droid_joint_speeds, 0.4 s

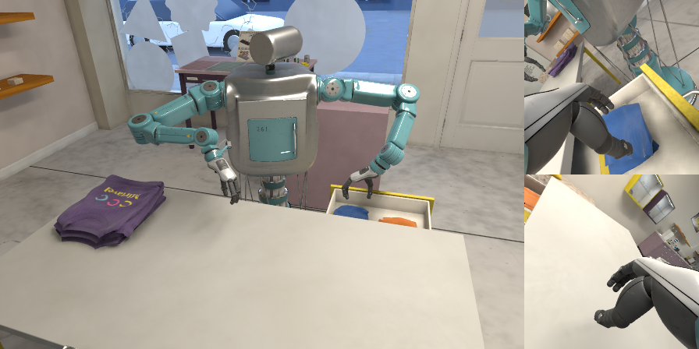R joints 72 61 -74 132 49 -62 44, 445 -169 923, 5 3 -100, 85 52 5, 49, tips 15 15 124, 22 79 125, 5 79 125. L joints 29 85 -54 115 113 -55 -91, 290 329 802, 0 0 -100, 19 98 0, 70, tips 16 -4 125, 21 -89 125, 4 -89 125. Torso joints 278. Base. Camera 1570 -64 1618, -88 1 -48, 3 100 -4

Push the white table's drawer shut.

[0.00, 0.00, 0.00, 0.01, 0.00, 0.00, 0.00, 0.49, 0.000, 0.000, 0.000, 0.000, 0.000, 0.000, 0.000, 0.000, 0.000, -0.09, 0.18, -0.04, 0.07, 0.13, 0.12, -0.19, 0.30, 0.000, -0.010, 0.000, 0.000, 0.011, 0.000, 0.000, 0.004, 0.000, 0.000, 0.000, 0.000, 0.000]
